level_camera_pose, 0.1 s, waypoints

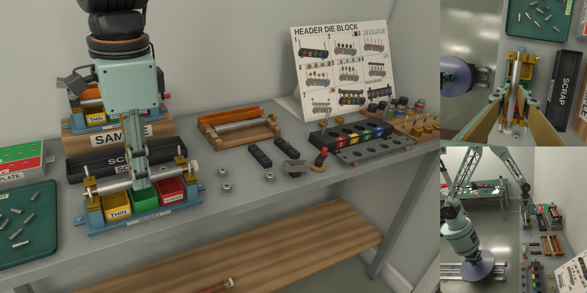R -148 378 462, 0 100 0, -42 0 91, 21. Base. Camera 472, 2 56 83, 100 -3 0
R463594365500600500458500591021 B500500500

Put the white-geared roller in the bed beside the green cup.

R463594365500600499458501591012
